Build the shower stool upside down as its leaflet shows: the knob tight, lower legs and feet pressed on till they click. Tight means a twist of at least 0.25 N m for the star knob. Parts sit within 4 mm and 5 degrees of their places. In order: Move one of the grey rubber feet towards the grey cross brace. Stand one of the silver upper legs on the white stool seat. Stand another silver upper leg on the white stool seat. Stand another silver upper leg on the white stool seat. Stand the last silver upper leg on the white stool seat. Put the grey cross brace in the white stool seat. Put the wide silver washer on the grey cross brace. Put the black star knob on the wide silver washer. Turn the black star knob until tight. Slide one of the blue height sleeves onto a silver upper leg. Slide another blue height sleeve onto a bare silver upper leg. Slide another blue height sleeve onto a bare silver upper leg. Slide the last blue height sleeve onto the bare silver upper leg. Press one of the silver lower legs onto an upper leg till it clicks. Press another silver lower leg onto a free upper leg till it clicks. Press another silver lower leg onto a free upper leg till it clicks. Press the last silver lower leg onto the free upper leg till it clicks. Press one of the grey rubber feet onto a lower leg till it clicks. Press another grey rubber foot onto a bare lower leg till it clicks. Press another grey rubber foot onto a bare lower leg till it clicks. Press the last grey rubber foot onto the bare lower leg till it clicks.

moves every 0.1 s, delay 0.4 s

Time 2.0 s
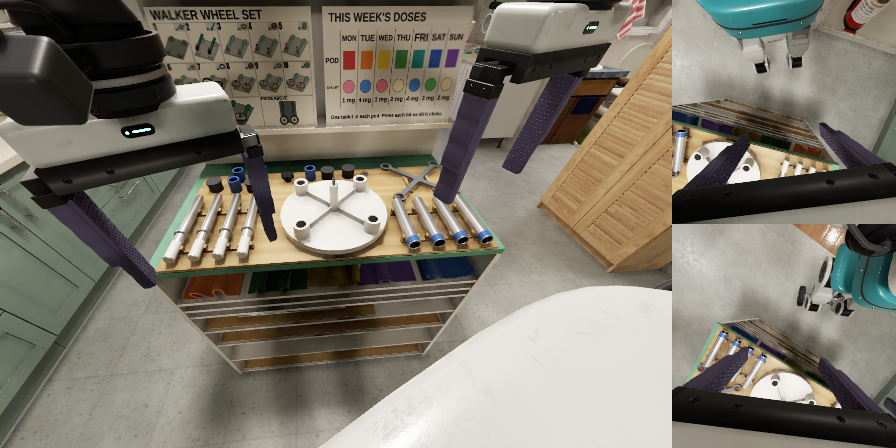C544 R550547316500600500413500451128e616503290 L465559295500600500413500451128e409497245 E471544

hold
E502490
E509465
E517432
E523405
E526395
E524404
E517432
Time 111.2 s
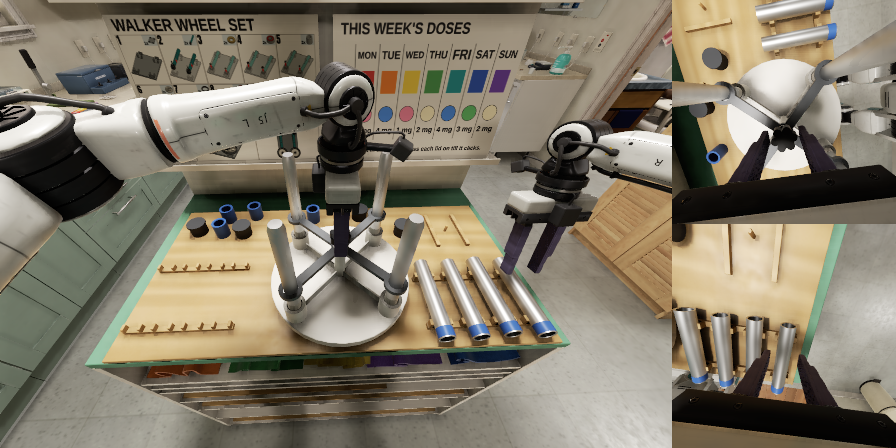C544 R601608325502597474600500505050e625533272 L504590329500600500522500403053e436528297 E497544

L500500500500445500500
L500500500500445500500
L500500500500445500500
L500500500501446500500
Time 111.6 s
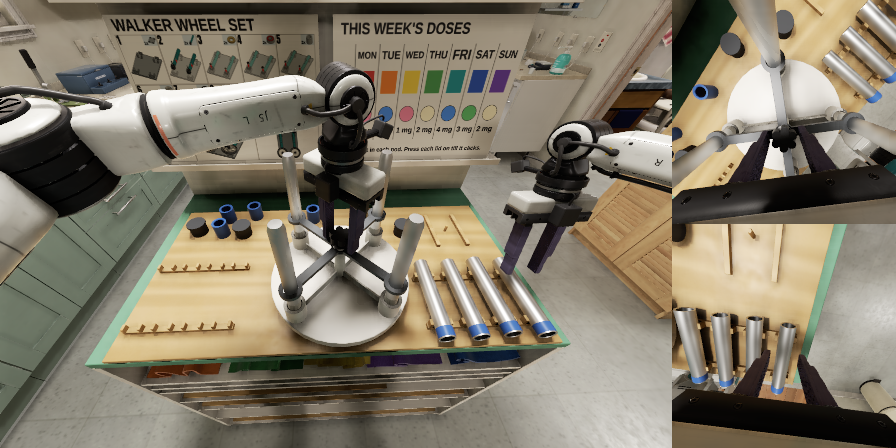C544 R601609325502597474600500505050e625533272 L504590329500600500587500451053e436527297 E497544

L500500500501446500500
L500500500500446500500
L500500500500450500500
L500500500500458500500
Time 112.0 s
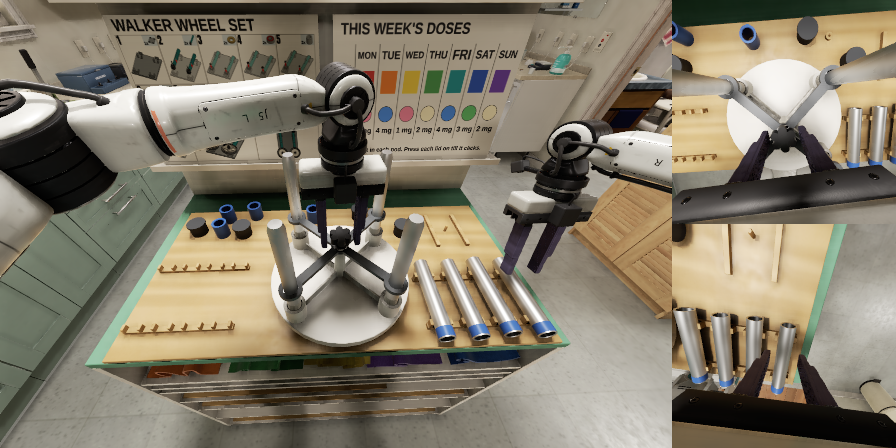C544 R601609325502597474600500505050e625533272 L504590329500600500595500532053e436526297 E497544

L500499500500476499500
L500500500500492499500
L500500500
L500500500500500501477
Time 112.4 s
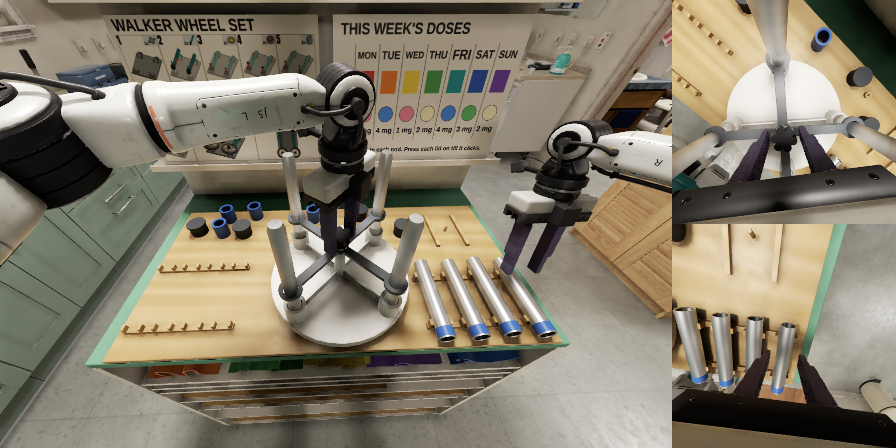C544 R601609325502597474600500505050e625533272 L504590329500600500548500588053e436524297 E497544

hold
hold
hold
hold
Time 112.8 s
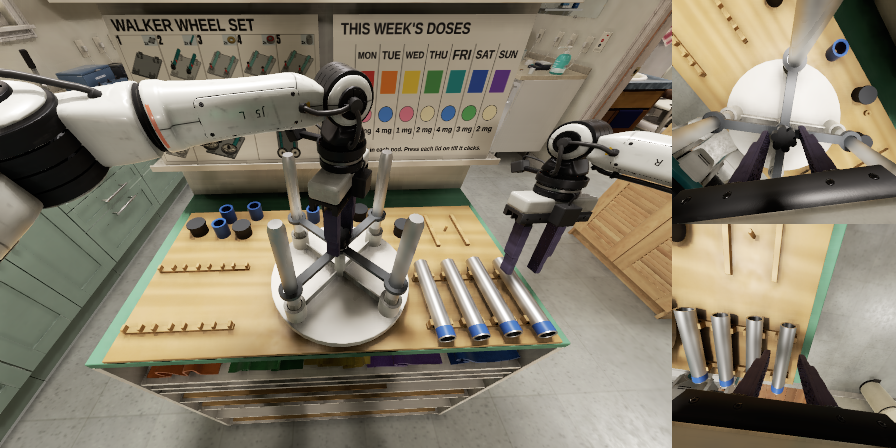C544 R601608325502597474600500505050e625533272 L504590329500600500541499591053e436524297 E497544

hold
hold
hold
L500500500500518500500
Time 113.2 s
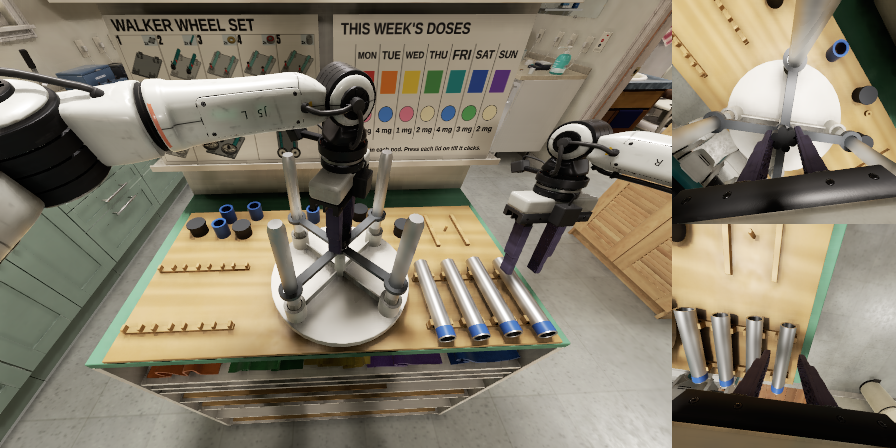C544 R601608325502597474600500505050e625533272 L504590329500600500541500591039e436524297 E497544

L500500500500537500500
L500500500500547500500
L500500500500552500500
L500500500500555500500
L500500500500555500500
L500500500500554500500
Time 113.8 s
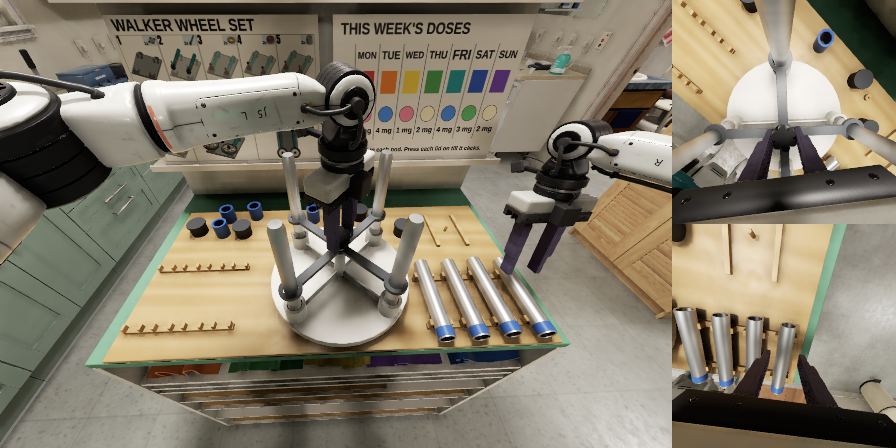C544 R601609325502597474600500505050e625533272 L504590329500600501571500570038e436525297 E497544

L500500500500555500500
L500500500500555500500
L500500500500555501500
L500500500500555501500
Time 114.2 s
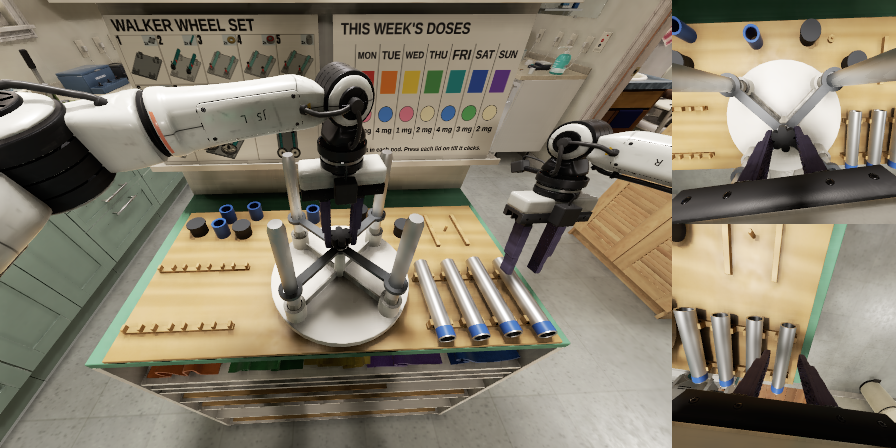C544 R601608325502597474600500505050e625533272 L504590329500600501600500495038e435527297 E497544

L500500500500554501500
L500500500500554501500
L500500500500555501500
L500500500500555501500
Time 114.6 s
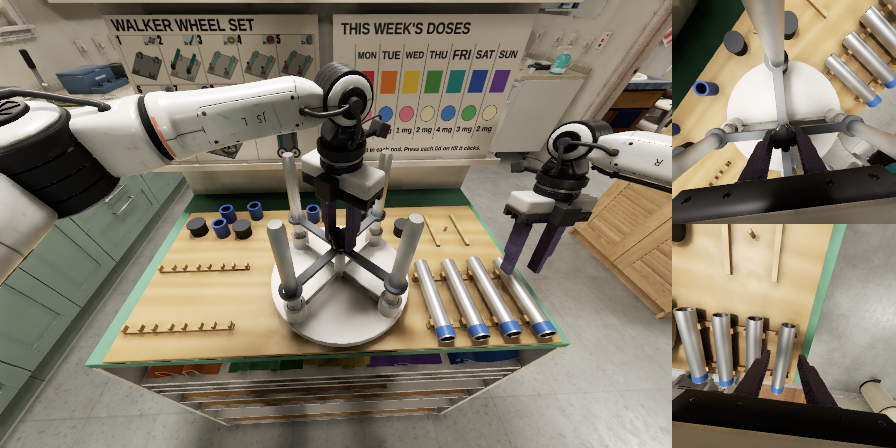C544 R601608325502597474600500505050e625533272 L504590329500600500563500423038e436529297 E497544

L500500500501555500500
L500500500501555500500
L500500500501555500500
L500500500501555500500
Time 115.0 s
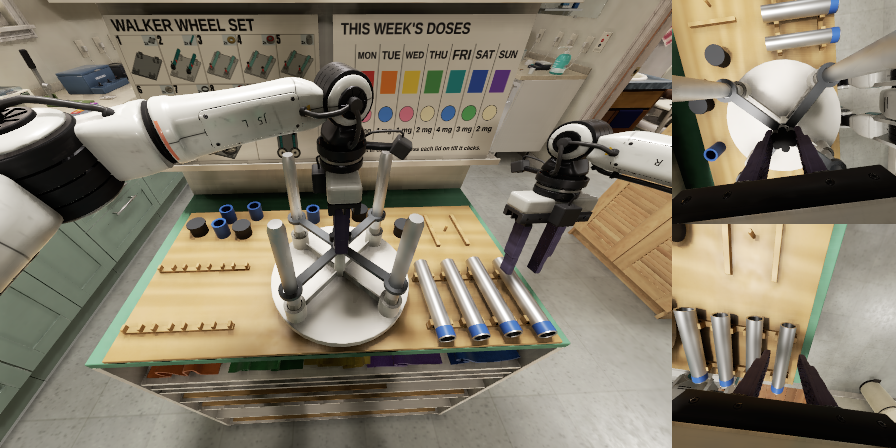C544 R601608325502597474600500505050e625533272 L504590329500600500485500401038e436530298 E497544

L500500500501554500500
L500500500501554500500
L500500500501555500500
L500500500501555500500
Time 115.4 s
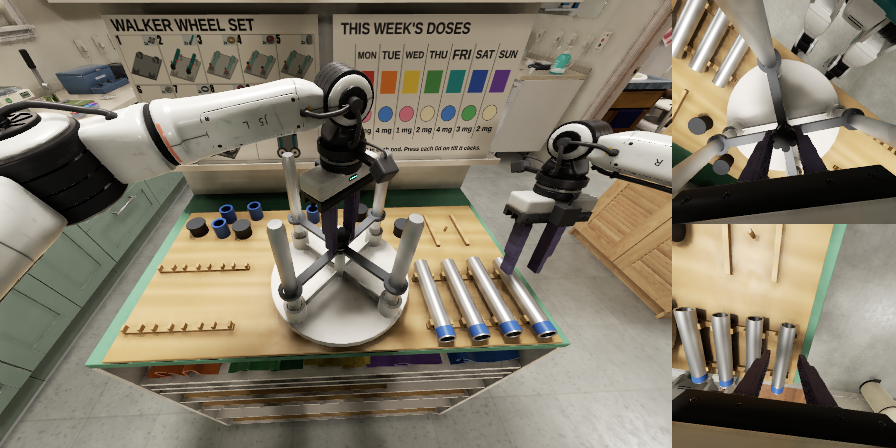C544 R601609325502597474600500505050e625533272 L504590329500600500417500445038e436531298 E497544

L500500500501554500500
L500500500500550500500
L500500500500542500515
L500500500500525500500
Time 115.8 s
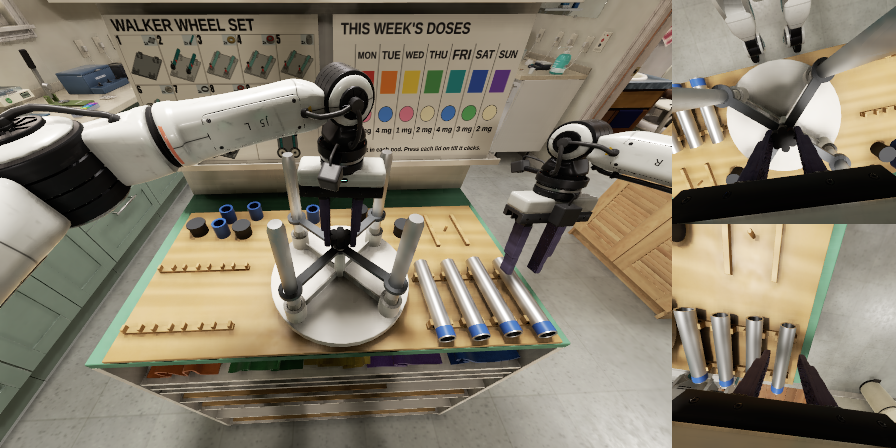C544 R601609325502597474600500505050e625533272 L504591329500600500403500524038e436531298 E497544

hold
hold
hold
hold
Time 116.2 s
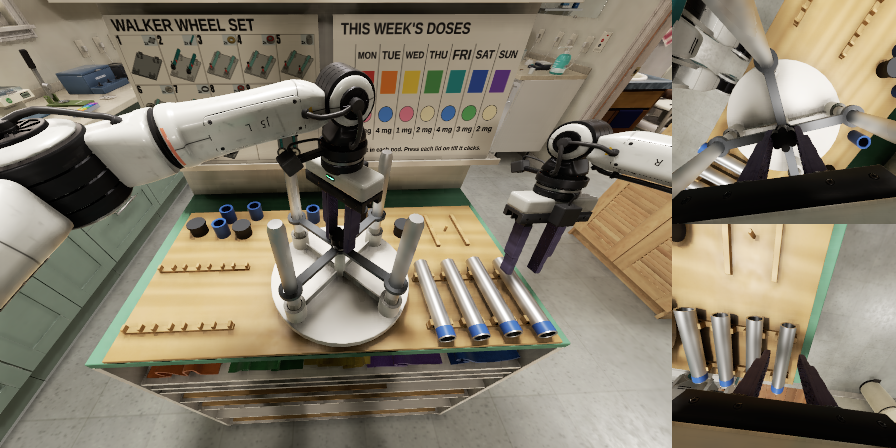C544 R601609325502597474600500505050e625533272 L504591329500600500440500580038e436532298 E497544

L500501500500497500500
L500500500500482500500
L500500500500465500500
L500500501501454500500
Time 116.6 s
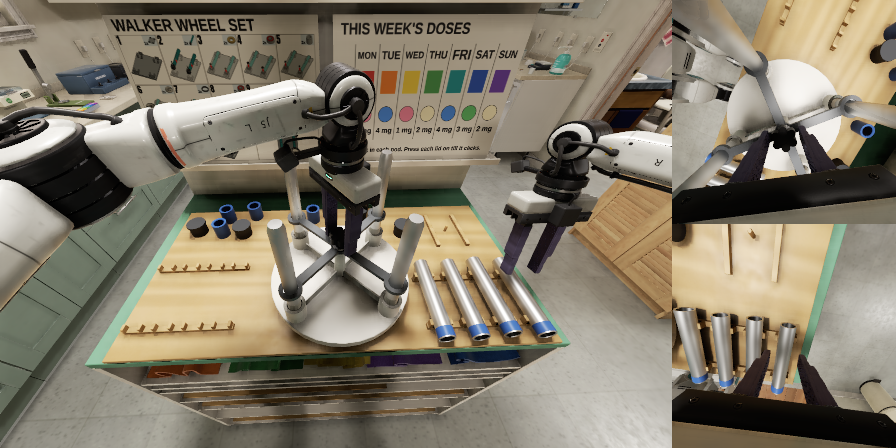C544 R601609325502597474600500505050e625533272 L504591329500600500442500582053e436532298 E497544

L500500501501448500500
L500500500500446499500
L500500500500445499500
L500500500500445500500
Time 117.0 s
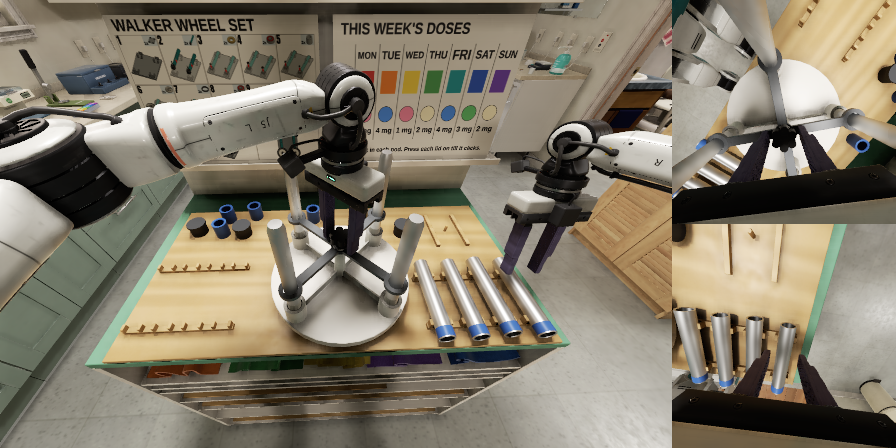C544 R601609325502597474600500505050e625533272 L504591329500600500422500563053e436532298 E497544

L500500500500446500500
L500500500500446499500
L500500500500445499500
L500500499500445500500e499494499
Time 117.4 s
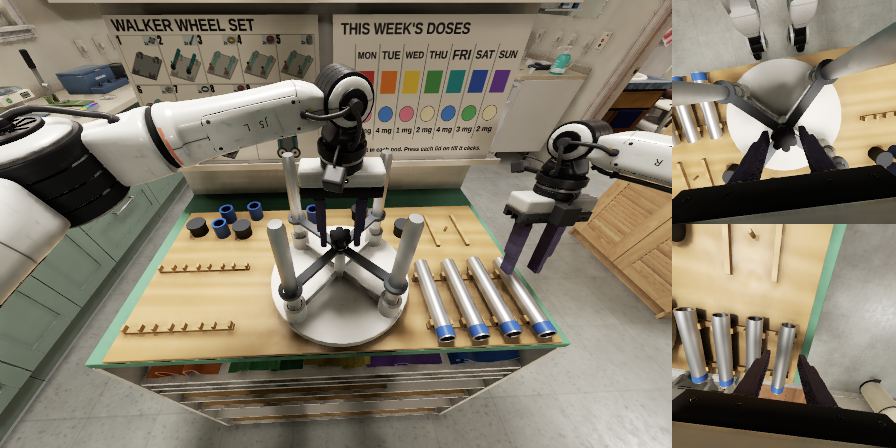C544 R601608325502597474600500505050e625533272 L504591329500600501403500476053e436531298 E497544

L500500499500446500500
L500500500500446500500
L500500500500445499500
L501500500500445499500
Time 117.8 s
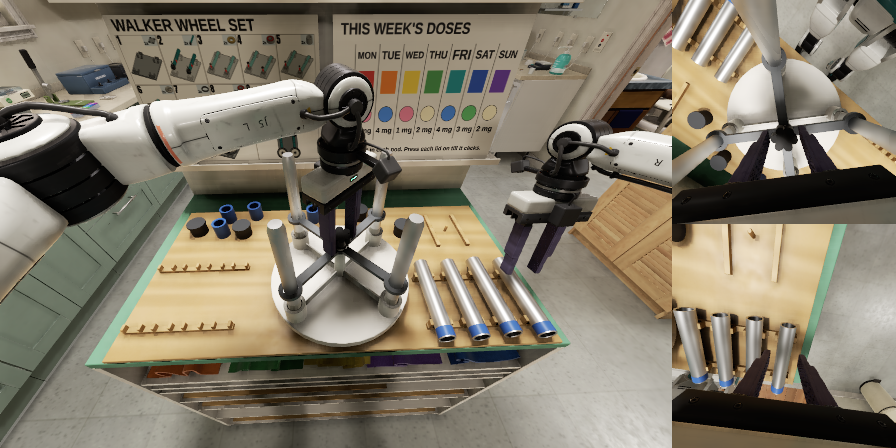C544 R601608325502597474600500505050e625533272 L504591329500600500452500412053e436530298 E497544

L500499500500445500500
L500499500500446500500
L500500500500446500500
L500501500500445500500
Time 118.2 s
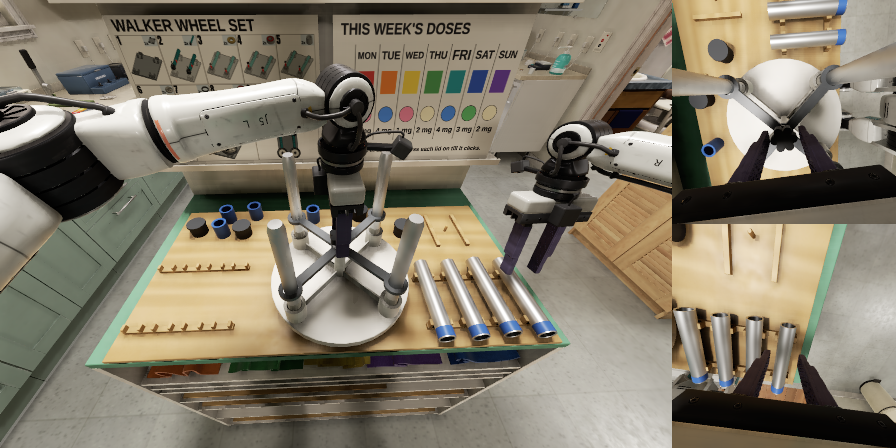C544 R601609325502597474600500505050e625533272 L504591329500600500523500403053e436529297 E497544

L500500500500445500500
L500500500500446500500
L500500500500446500500
L500500500500445500500
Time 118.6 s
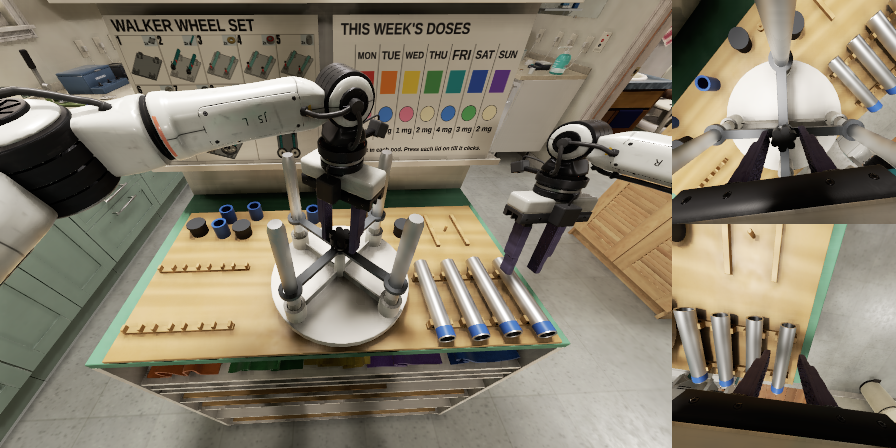C544 R601609325502597474600500505050e625533272 L504591329500600500592500461053e436527297 E497544

L500500500500446500500
L500500500500451500500
L500500500500458500500
L500500500500475500500
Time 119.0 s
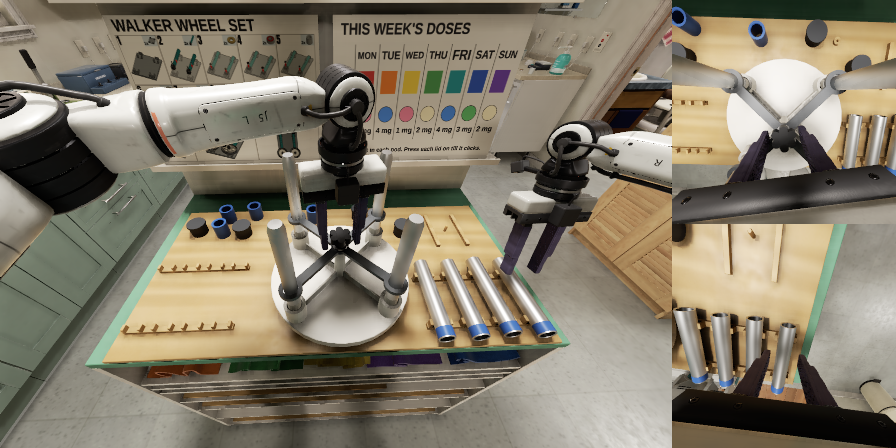C544 R601609325502597474600500505050e625533272 L504591329500600500591500542053e436526297 E497544

hold
hold
L500500500500500500477
hold
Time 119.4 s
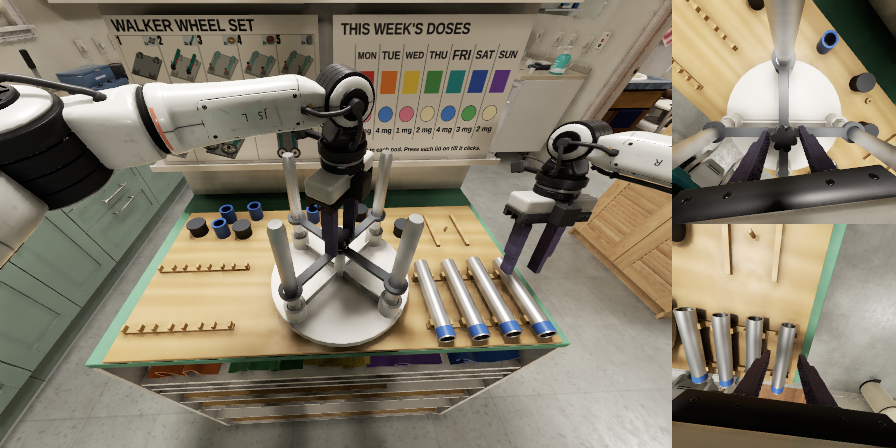C544 R601609325502597474600500505050e625533272 L504591329500600500544500590053e436525297 E497544

hold
hold
hold
hold
hold
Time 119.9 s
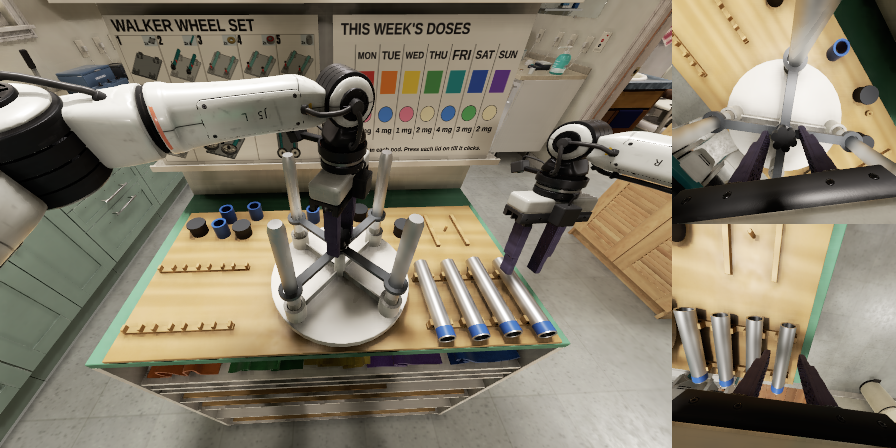C544 R601609325502597474600500505050e625533272 L504591329500600500541500591045e436525297 E497544

L500500500500500500490
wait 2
L500500500500514500500
L500500500500530500500
L500500500500542500500
L500500500500550500500
L500500500500554500500
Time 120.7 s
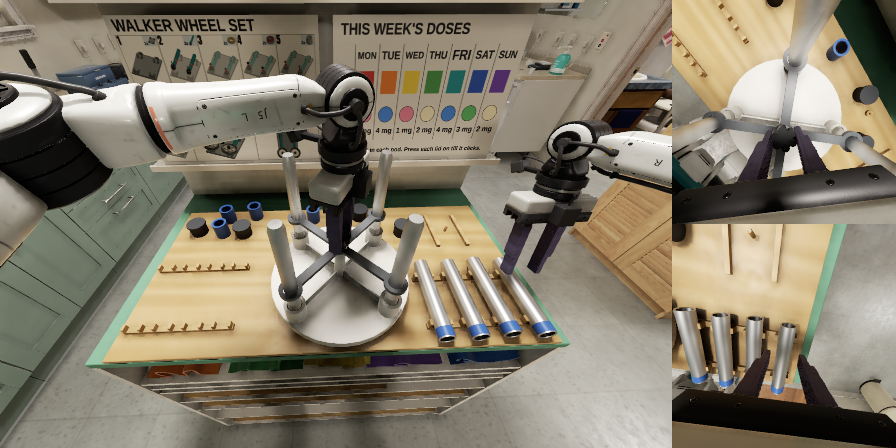C544 R601609325502597474600500505050e625533272 L504591329500600500549500587038e436525297 E497544

L500500500500555500500
L500500500500555500500
L500500500500554500500
L500500500500554500500
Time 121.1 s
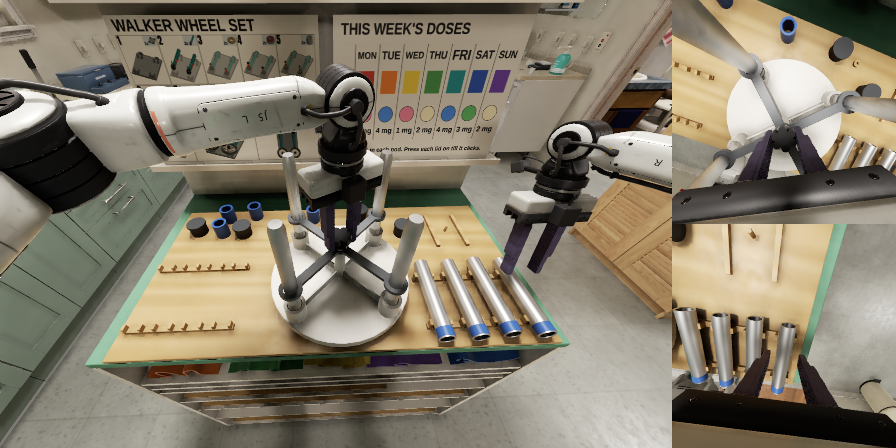C544 R601609325502597474600500505050e625533272 L504591329500600500594500533038e436526297 E497544

L500500500500555500500
L500500500500555500500
L500500500500555500500
L500500500500555500500
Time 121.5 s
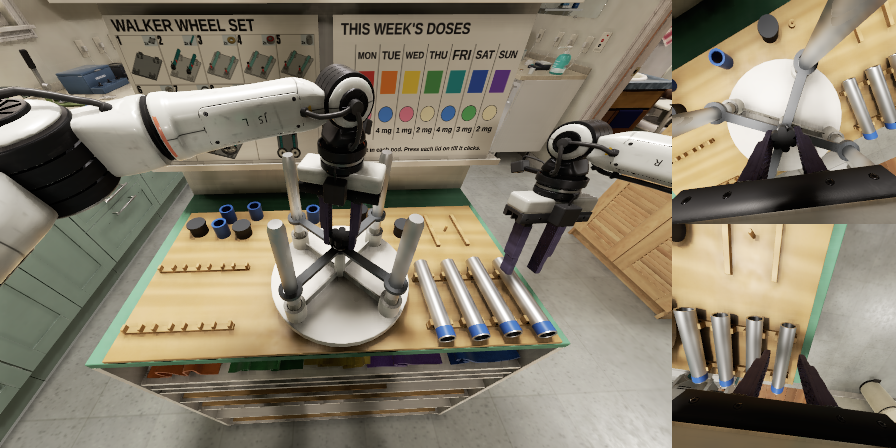C544 R601609325502597474600500505050e625533272 L504591329500600500588500453038e436528297 E497544

L500500500500555500500
L500500500500554500500
L500500500500554500500
L500500500500555500500
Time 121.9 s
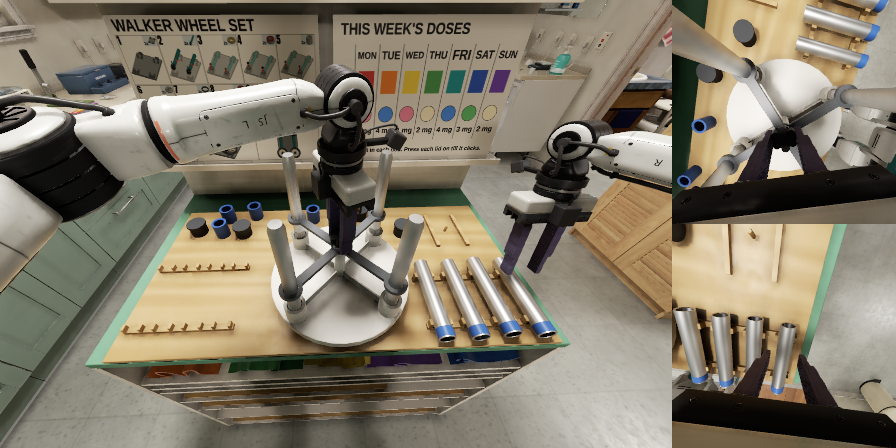C544 R601609325502597474600500505050e625533272 L504591329500600500524500403038e436529298 E497544

L500500500500554500500
L500500500500546500500
L500500500500537500500
L500500500500532500500
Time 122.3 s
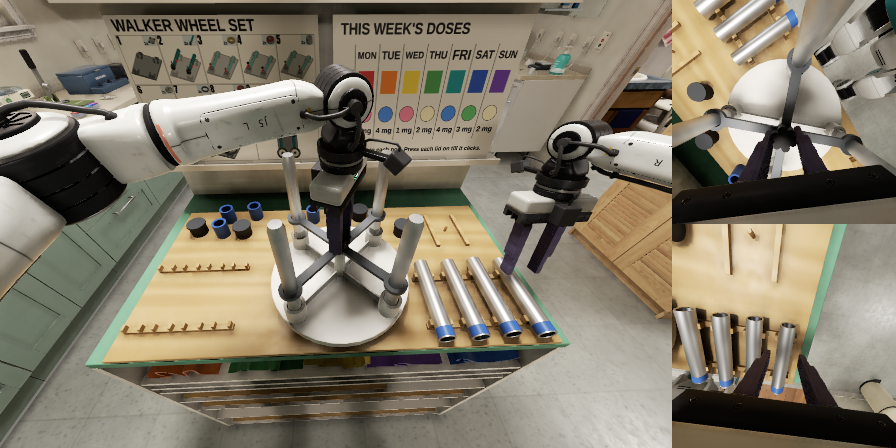C544 R601609325502597474600500505050e625533272 L504591329500600500444500417038e436530298 E497544

L500500500500530500500
L500500500500529500500
L500500500500528500500
L500500500500526500500
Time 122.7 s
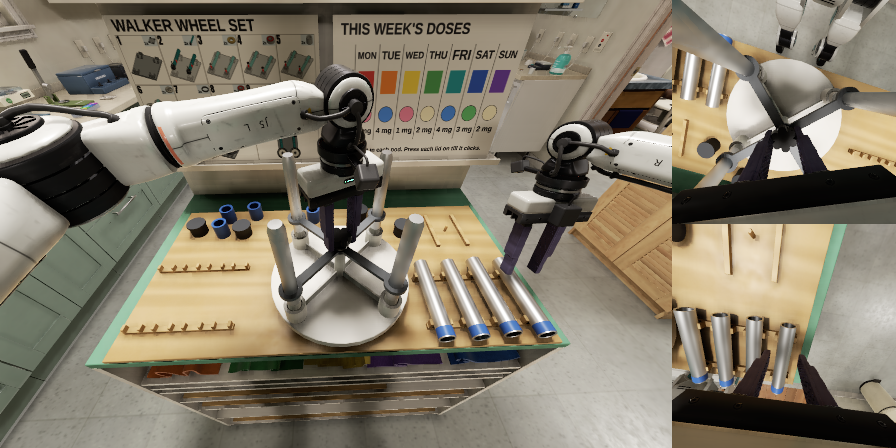C544 R601609325502597474600500505050e625533272 L504591329500600500407500464038e436531298 E497544

L500500500500524500500
L500500500500522500500
L500500500500520500500
L500500500500517500500
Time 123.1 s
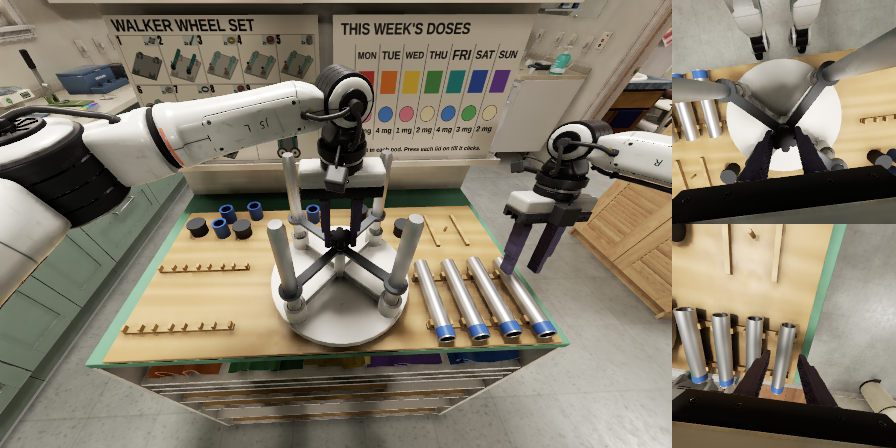C544 R601609325502597474600500505050e625533272 L504591329500600500400500504038e436532298 E497544

L500500500500514500500
L500500500500510500500
L500500500500507500500
hold
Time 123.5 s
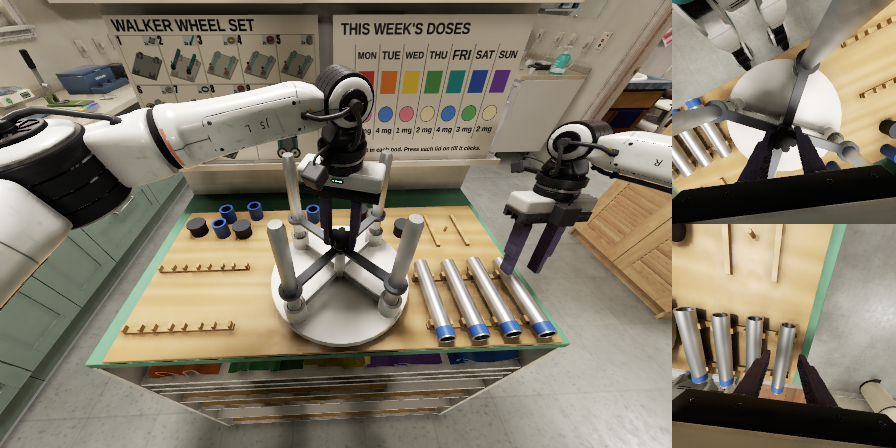C544 R601609325502597474600500505050e625533272 L504591329500600500405500531038e436532298 E497544

hold
hold
L500500500500502500520
hold
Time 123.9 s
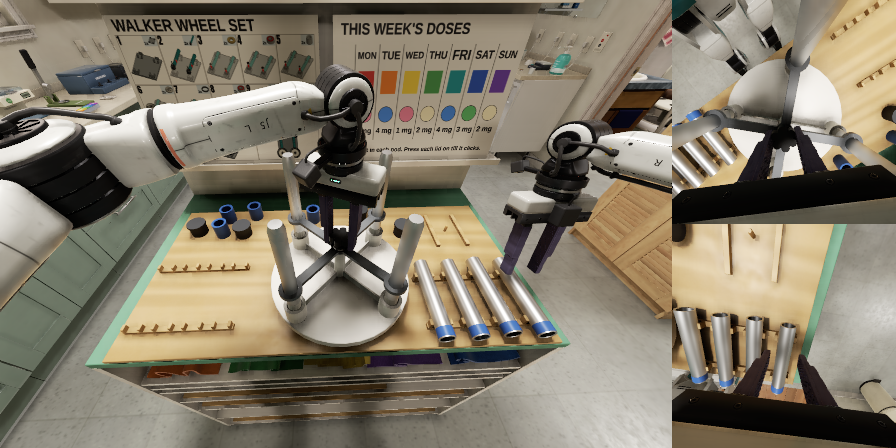C544 R601609325502597474600500505050e625533272 L504591329500600500408500540038e436532298 E497544

hold
hold
hold
hold
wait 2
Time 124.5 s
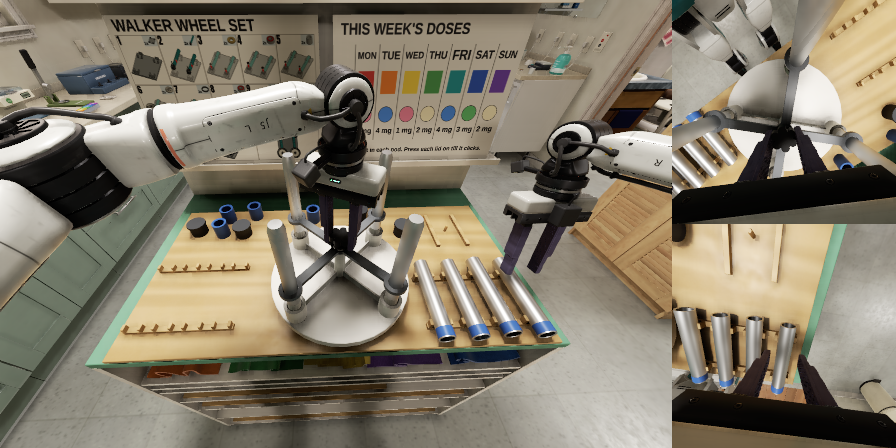C544 R601609325502597474600500505050e625533272 L504591329500600500409500541049e436532298 E497544

L500496500
L500491500
L500482500500498499500
L499474500499496498500
L497471501497492497500
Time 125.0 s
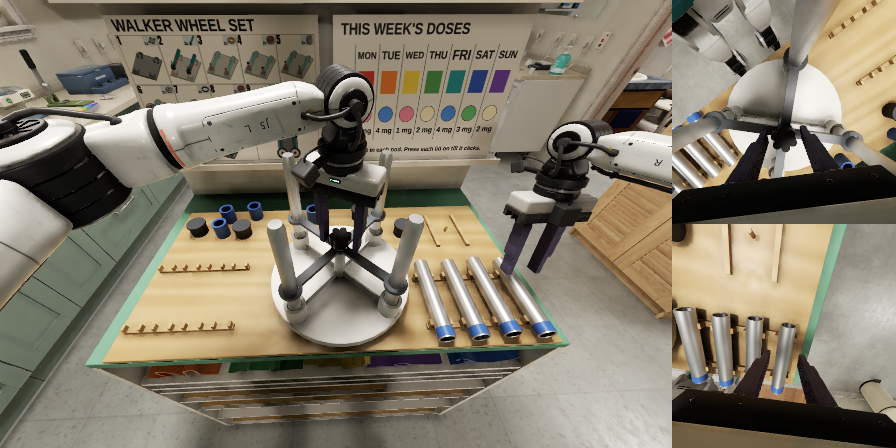C544 R601609325502597474600500505050e625533272 L504591329500600500409500542058e436532298 E497544

L495472503495488495500
L491473506493485494500
L488474508493483494500
L486473510493483494500
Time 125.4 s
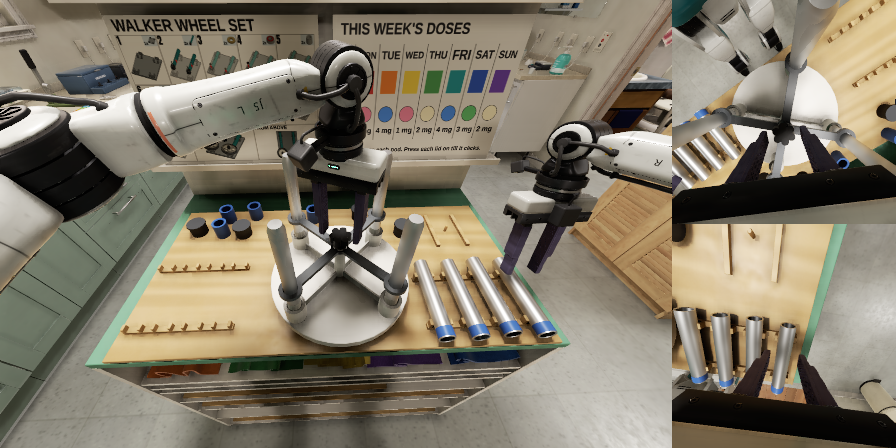C544 R601609325502597474600500505050e625533272 L504582329502600499407503537058e435527297 E497544

L484473511493484494500
L482474512493484494500
L481476513494484493500
L481478513494483494500
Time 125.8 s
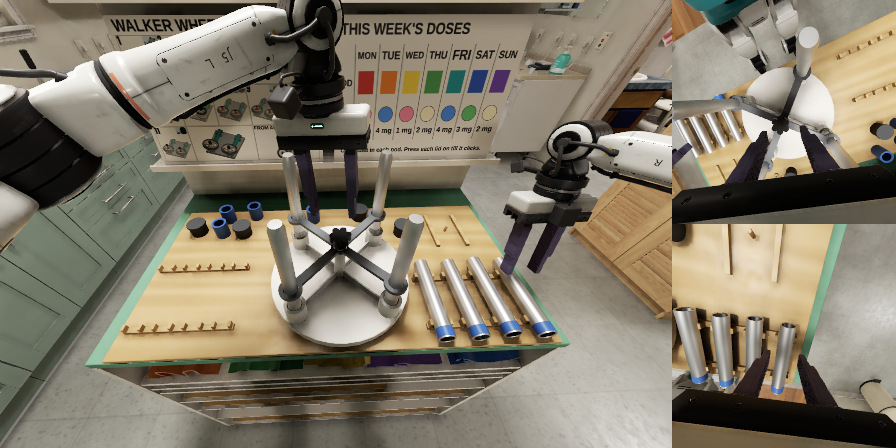C544 R601609325502597474600500505050e625533272 L499570332512599491402514514058e432524296 E497544

L481480513493483494495
L481484513493484494500
L481487513494484494500
L482491513494484494500
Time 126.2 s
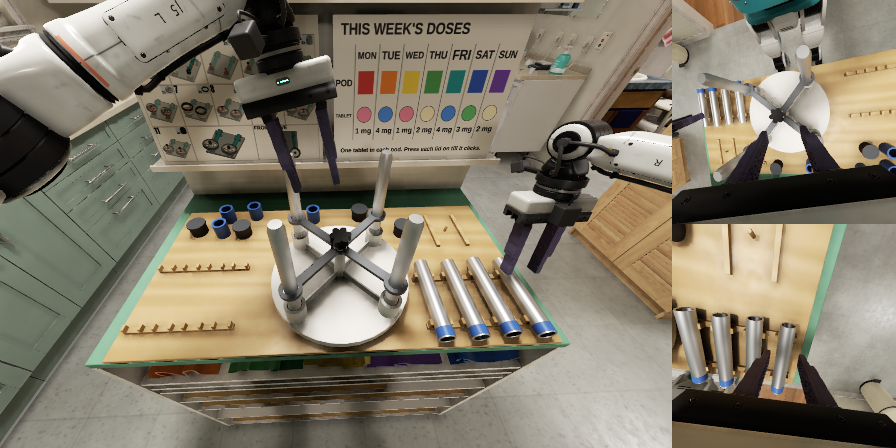C544 R601609325502597474600500505050e625533272 L491559337526596486404524487058e427521295 E497544

L483494513494483493500
L484498513494483493500
L484502513493484494500
L485507513493484494500
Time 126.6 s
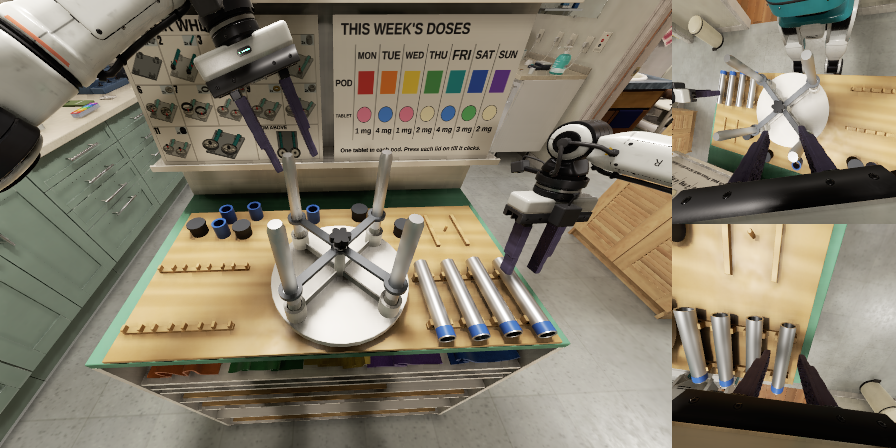C544 R601609325502597474600500505050e625533272 L483552343538591484413530461053e423520294 E497544

L487510513494484494500
L488514513494483494500
L490518513494483493500
L491522513494484493500
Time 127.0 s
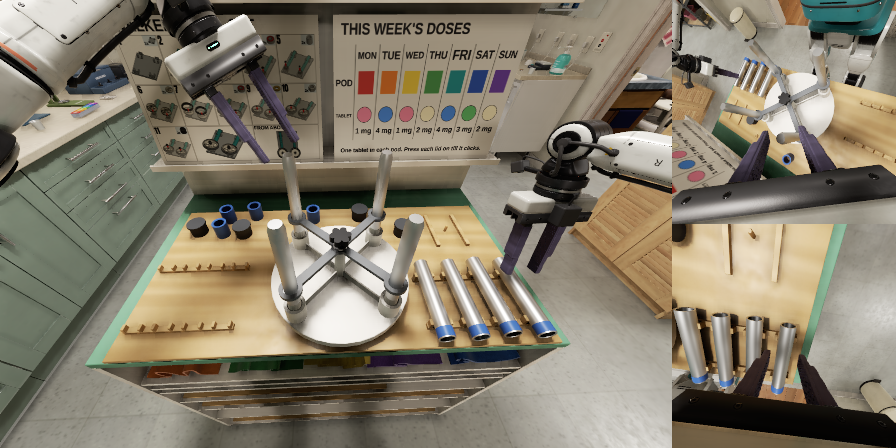C544 R601609325502597474600500505050e625533272 L476551349551585486429532438053e417524293 E497544

L492525514493484493500
L494529514493484494500
L496532514494483494500
L498535514494483493500
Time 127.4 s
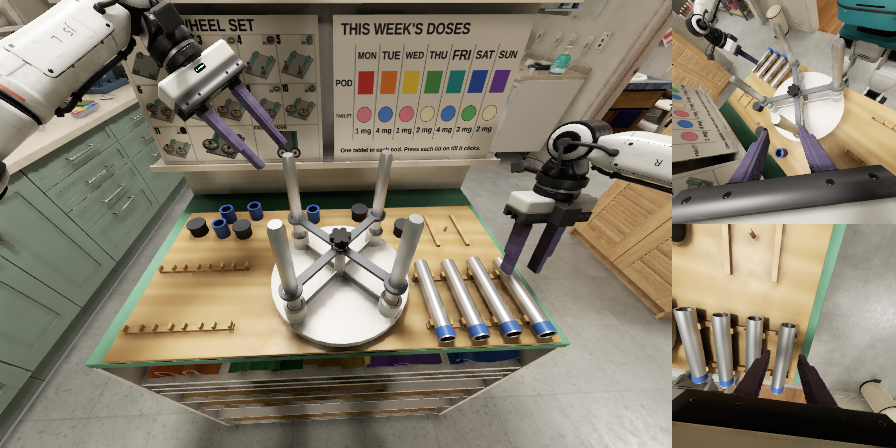C544 R601609325502597474600500505050e625533272 L471558355562578493451532419053e409532291 E497544

L499537515494484493500e489522492
L501539516494484494500
L504540516493483494500
L506541516493483493500
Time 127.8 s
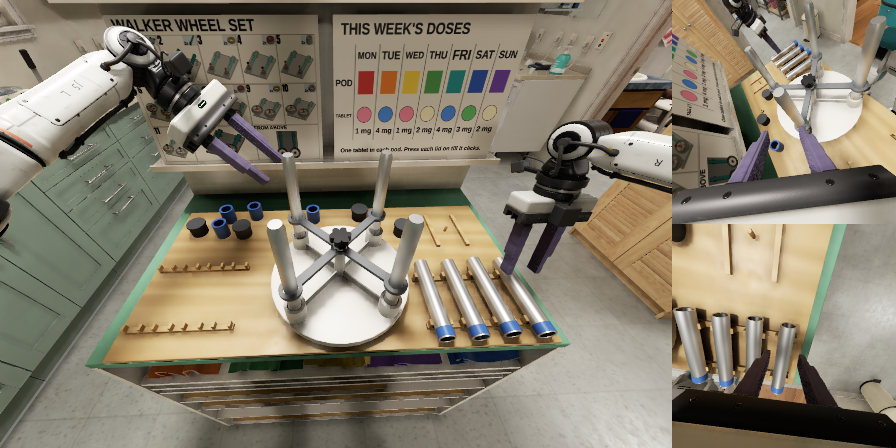C544 R601609325502597474600500505050e625533272 L468570360569572501473527408053e404539289 E497544

L508541516494483493500
L511539516494483494500
L514536516494484494500
L515531515494485494500
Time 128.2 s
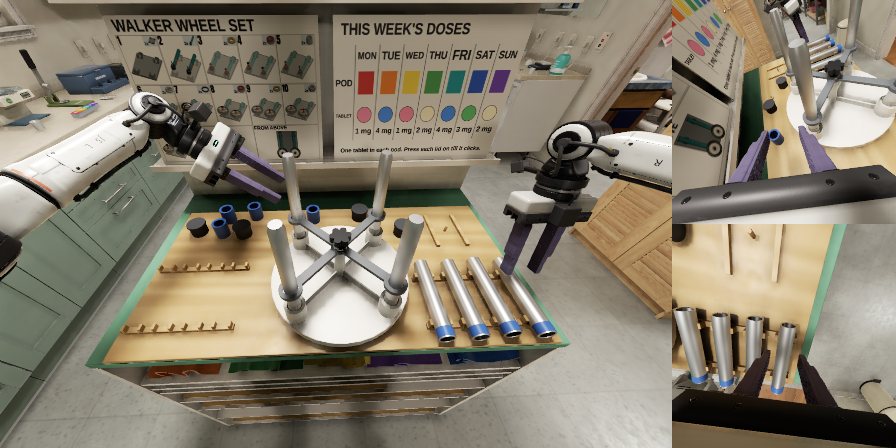C544 R601609325502597474600500505050e625533272 L469589368575565513503517401053e402552286 E497544

L515525513495486495500
L510515508497490497500
L506507504499495499500
L502503502
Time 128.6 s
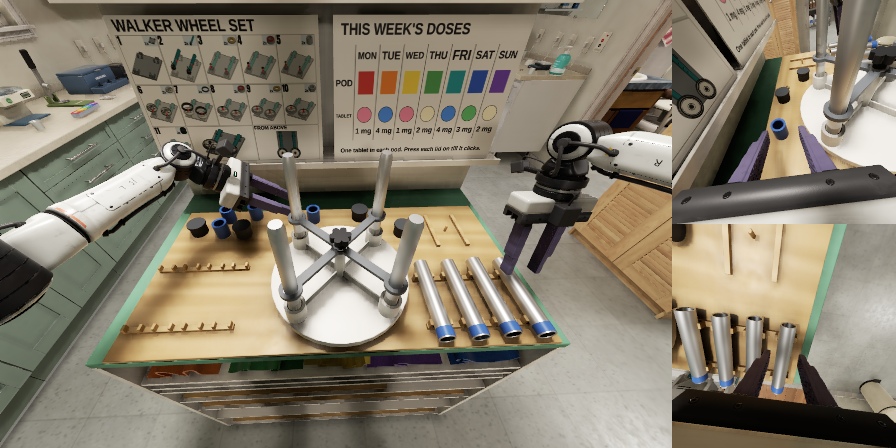C544 R601609325502597474600500505050e625533272 L475606375576559526528506404053e405562285 E497544

L501501500500500500500
hold
hold
L500500500
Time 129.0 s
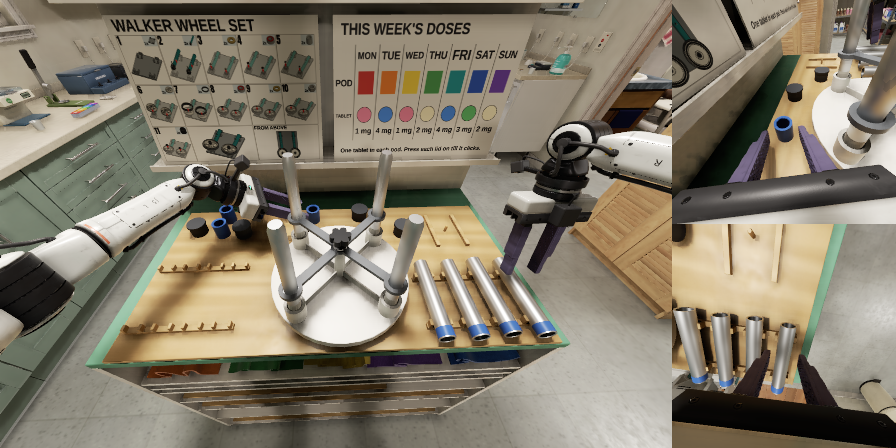C544 R601609325502597474600500505050e625533272 L479612378575557533540500408053e406564284 E497544

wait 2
L503502501
L507505503
L513510505
L518513507
L518513508
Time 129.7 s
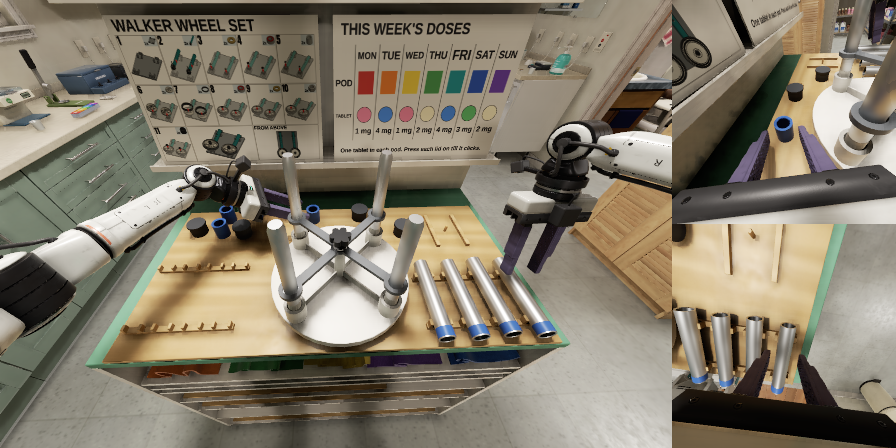C544 R601609325502597474600500505050e625533272 L479612378575557533540500408053e406564284 E497544

L514511507500500500460
L509507504500500500460
L505504502500499500460
L502501502500499500460
